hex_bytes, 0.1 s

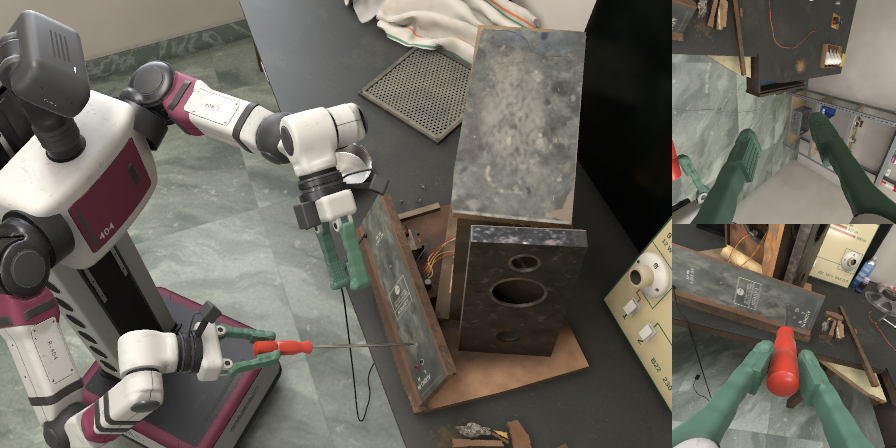R -202 1151 577, 88 42 22, 27 -5 -96, 21. L -55 934 574, 23 64 -73, 50 -72 -48, 48. Camera 1349, -6 81 58, 100 8 0

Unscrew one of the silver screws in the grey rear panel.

80080581A800800800FFB80080080080080080084A
